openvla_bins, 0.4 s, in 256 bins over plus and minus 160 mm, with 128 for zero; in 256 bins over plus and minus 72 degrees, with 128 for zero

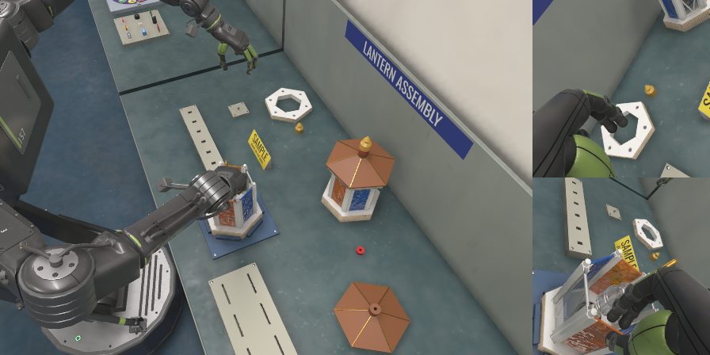R -98 52 977, 3 57 82, 17 -81 56, 8, tips 15 36 124, 24 59 126, 7 59 125, -10 42 57, -22 41 51. L -88 -333 1225, 4 61 79, -98 -13 15, 61, tips 15 -9 125, 23 -84 125, 6 -86 126, -10 -40 66, -22 -39 59. Base. Camera 1731, 0 -61 -80

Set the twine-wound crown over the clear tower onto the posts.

131 136 87 127 136 140 41 128 128 128 128 128 128 128 128 128 128 127 132 129 127 132 177 153 182 128 116 106 127 128 128 128 128 130 128 128 132 128 128 128 128 128 128 128 128 128 128
